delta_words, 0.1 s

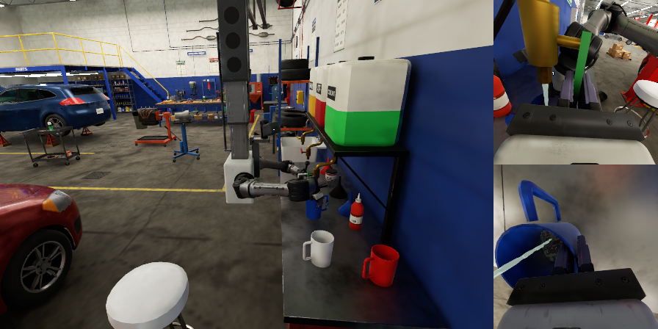R 432 778 1393, 38 91 15, 30 4 -95, 11. L 374 658 1471, -1 -14 -99, -100 3 0, 12. Camera 931, -1 34 94, 100 4 0

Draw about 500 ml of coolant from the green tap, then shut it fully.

R left 1 up 1 tipaway 0 close 11 L left 1 near 1 ccw 1 close 12
